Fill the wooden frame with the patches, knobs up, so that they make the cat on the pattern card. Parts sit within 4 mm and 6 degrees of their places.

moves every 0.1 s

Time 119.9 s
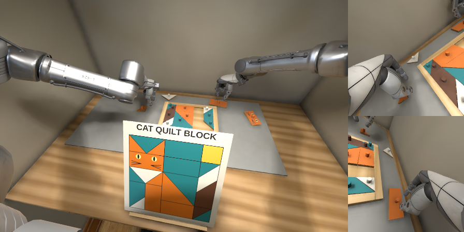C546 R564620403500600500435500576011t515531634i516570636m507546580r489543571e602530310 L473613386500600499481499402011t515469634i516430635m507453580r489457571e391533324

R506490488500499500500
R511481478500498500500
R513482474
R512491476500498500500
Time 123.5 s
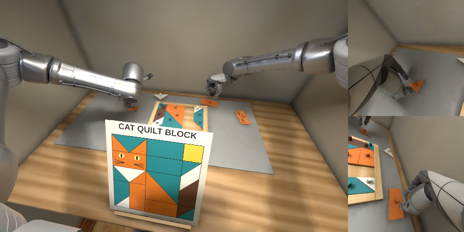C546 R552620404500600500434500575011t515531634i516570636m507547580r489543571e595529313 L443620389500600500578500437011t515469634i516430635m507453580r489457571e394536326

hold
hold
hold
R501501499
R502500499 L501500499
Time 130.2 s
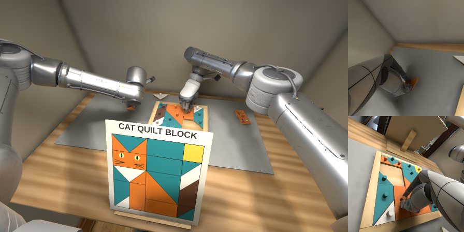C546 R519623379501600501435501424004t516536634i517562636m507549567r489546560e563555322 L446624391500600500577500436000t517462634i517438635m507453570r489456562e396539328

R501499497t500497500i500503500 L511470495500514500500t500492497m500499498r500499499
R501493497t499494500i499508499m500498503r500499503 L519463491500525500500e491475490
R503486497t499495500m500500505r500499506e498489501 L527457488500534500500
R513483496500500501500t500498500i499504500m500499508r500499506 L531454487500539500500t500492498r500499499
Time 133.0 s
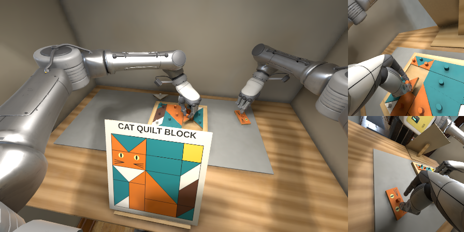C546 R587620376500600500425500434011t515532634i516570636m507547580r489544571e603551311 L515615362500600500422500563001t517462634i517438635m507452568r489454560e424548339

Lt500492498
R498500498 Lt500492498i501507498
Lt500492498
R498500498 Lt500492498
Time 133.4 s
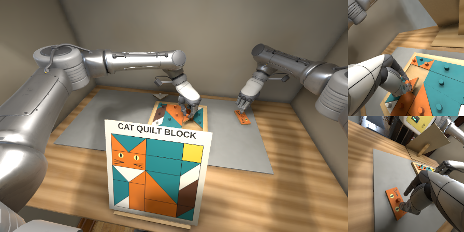C546 R586620376500600500425500434011t515532634i516570636m507547580r489544571e602551312 L515615362500600500422500563001t517462634i517437635m507452568r489454560e424548339

Lt500493498
Lt500493498
Lt500493498
Lt500493498
Re497510501 Lt500493498
Re498517501 Lt499493498
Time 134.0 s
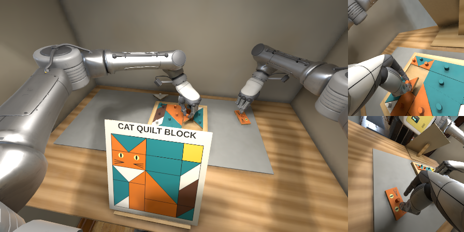C546 R586619376500600500425500434011t515532634i516570636m507547580r489544571e603552311 L515614362500600500422500563001t517462634i517437635m507452568r489454560e424547339

Re497517501 Lt499493498
Re496516501 Lt499493498
Lt499493498
Re494507502 Lt499493498
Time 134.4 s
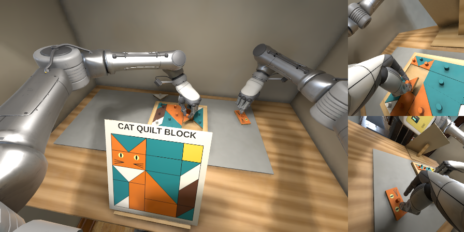C546 R586620376500600500425500434011t515532634i516570636m507547580r489544571e604559310 L515615362500600500422500563001t517462634i517437635m507452568r489454560e424548339

Lt499493498
L499501499t499493498
Lt499493498
Lt499493498
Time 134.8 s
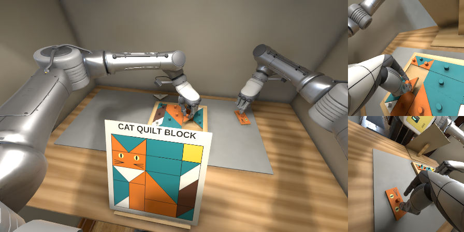C546 R586620376500600500425500434011t515532634i516570636m507547580r489544571e604560310 L515615362500600500422500563001t517462634i517437635m507452568r489454560e424548339

R500503497 L499503499500501499500t499493498
R501509494 L499510500500504499500t499493498
R502514493t501504500i501495500 L498515500500504500500t499493498i501508498
R502514495t501506500i501494500 L499515499500502500500t499493498
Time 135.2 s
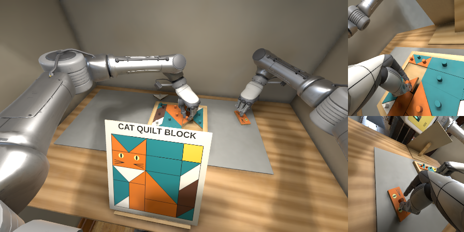C546 R587624374500600500425500434007t516534634i517567636m507547580r489544571e606562309 L515619363500600499425501566001t517462634i517437636m507452568r489454560e425551339

R500510497i501493500 L499512499t499493497
R498506498t501505500i501493500 L499509499t499493498
R499503498t501505500i501494500 L499506500t499492498
Rt500503499i500496499 L499503501t499492498
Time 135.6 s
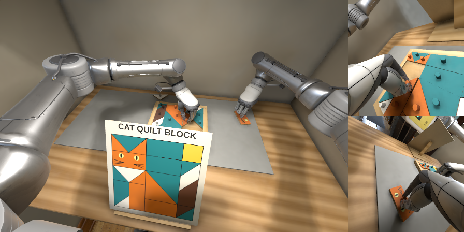C546 R587627374500600500425500434001t516537635i518562637m507547580r489544571e605564309 L515623363500600499425501566001t517462634i517438636m507452568r489454560e425554339

Rt501507497i501493497m500500498r500500498 L499502501t499492498
Rt501509497i501491496m500500496r500500497 L499501501t499492498
Rt501509497r500500497 L499501501t500496499i501505499
Rt501510497i501490497m500500497r500500497 L499502500t500499500i500501500
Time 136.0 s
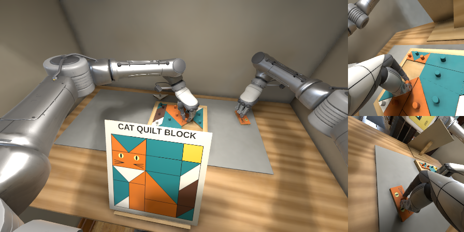C546 R587627374500600500425500434000t516538634i517561636m507547577r489544568e605564309 L514623364500600499425501566001t516462634i517437636m507452568r489454560e425554339

R499497498t501510497m500500497r500500497 Lt500501500i500499500
R499490499t501510498m500500497r500500497
R495482498500502500500t501509498m500500497r500501497 Lt500501500
R486474495500506500500t501509498m500500497r500501497 L500501498t500501500i500499500
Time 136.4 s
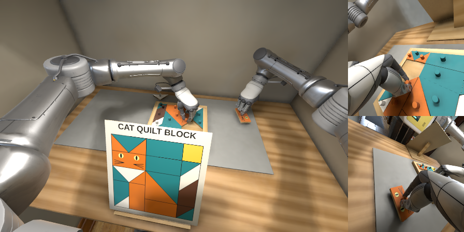C546 R585621374500600500423500436000t516538635i517561636m507547573r489545564e607562308 L514623364500600499425501566003t516463634i517436636m507452568r489454560e425554339

R473473491500511500500e517487491 L500498498t499505500i499495500
R455479487500517500500t501510497m500500497r500501497 L499491499t499507499i499494499m500501505r500502505e503493501
R442486485500523501500 L499485500500496500500t499505500m500501504r500503507
R436493484500526501500t501510497m500500497r500501498 L497482501501488500500t500502500i500498500m499501508r500502508
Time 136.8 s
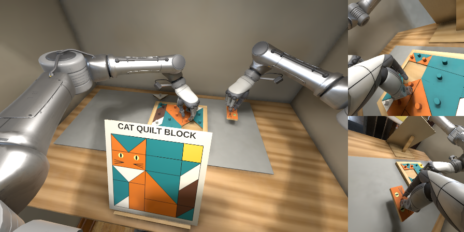C546 R565613369501600500408501460000t516538635i517561636m507548570r489546560e616558303 L514619364500600500422500563012t515469634i516430635m507453572r489456566e425551339

R436498483500527502500 L493486506501479501500r500501506
R436500482500528502500t501509497m500501498e509500493 L487493516500470500500t500499500m499499504r500500504e477484495
R442501483500529502500t501509497e506494496 L483499523500465500500i500501500m500500502
R449501484501529501500t501509497e504496497 L481501525500462500500m500500502
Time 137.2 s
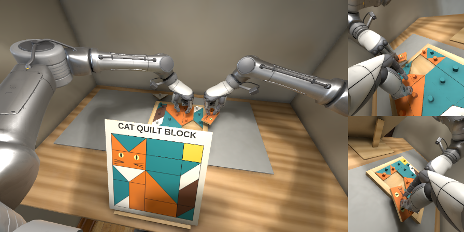C546 R540612363502600499400502501001t516538634i517561636m507549568r489546560e620557300 L509615372499600499402499521011t515469634i517430636m507453577r489457571e415543337

R458500485501527501500t501509497e504497497 L482501524501463499500m500500502
R467500486501525502500t501509498e501497499 L484500522501465499500m500500502
R473501487501524502500t501509498e501500499 L485500520501468500500m500500502
R478501487501523502500t501510498 L487500518501472500500
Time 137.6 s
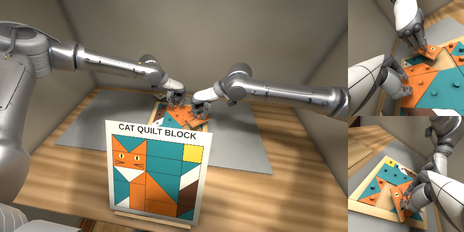C546 R526613357501600499407501538001t516538635i517561636m507549568r489546560e621556299 L502616382499600499404499471011t515469634i517430636m507453580r489457571e409534334

R483502487501523501500t501510497 L488502515501475500500
R486500487501526501500t501510497 L488500515501476500500
R490501486500529501500t501509497 L487501516501475500500
R495501485500531500500t500509497 L485502518501471500500
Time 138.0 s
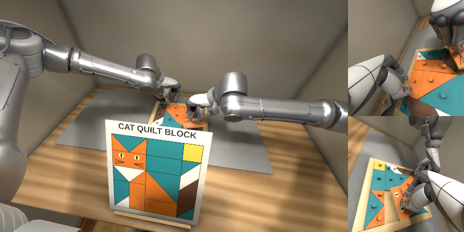C546 R521613352500600499430501571001t516538635i517561636m507549568r489546560e621562299 L497616389500600499422499438011t515469634i517430636m507453580r489457571e406533332

R498502487501529500500t500509497 L484502522501466500500
R499506490501523500500t500509497 L483501524501463500500
R500508494500514500500t500509497 L483501524501462500500
Rt500509497 L482501525501461501500
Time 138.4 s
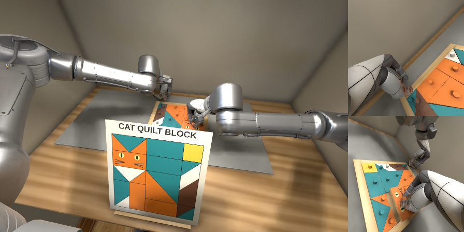C546 R521614349499600500453500588001t516538634i517561636m507549568r489546560e619569299 L490616400501600499466499406011t515469634i517430636m507453580r489457571e405540333

R501502499500501499500t500509498 L482501526501461501500
Rt500509498 L483501525501461501500e525505510
Rt500510497 L483501524501462502500e528503510
Rt500510497 L483500523501463502500e531503510
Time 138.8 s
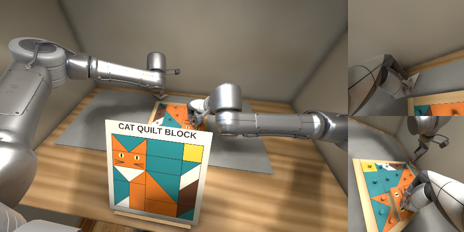C546 R521615349500600500454500589001t516538635i517561636m507549568r489546560e618570299 L482616411501600499523499403011t515469634i517430636m507453580r489457571e413543336

Rt500510497 L485504520501468502500
Rt500509497 L489511514500477502500
Rt500509497 L494514507500486501500
Rt500509497 L497508502501493501500
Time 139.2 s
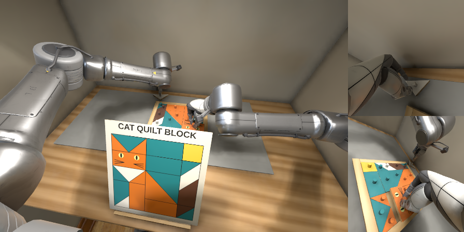C546 R521614349500600500453500589001t516538634i517561636m507549568r489546560e618569299 L478620417501600500551499414011t515469634i517430636m507453580r489457571e422547339

Rt500509497
Rt500509498
Rt500509498
Rt500510497 L500501499
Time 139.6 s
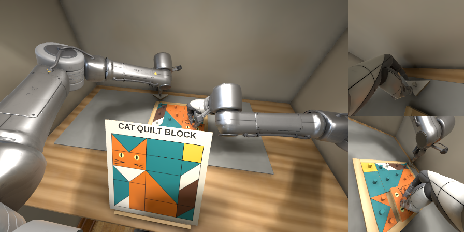C546 R521614349500600500453500588001t516538635i517561636m507549568r489546560e618569299 L478620417500600500552500415011t515469634i517430636m507453580r489457571e423547339

Rt500510497
R500501500t500510497
Rt500509497
R500501499t500509497
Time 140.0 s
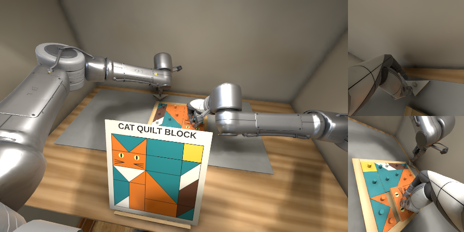C546 R521615349500600500453500588001t516538634i517561636m507549568r489546560e618570299 L478620417500600500552500414011t515469634i517430636m507453580r489457571e423547339

Rt500509497
R500501499t500509497
R500502499t500509498 L500501499
R499507499500498500500t500509498 L503507501
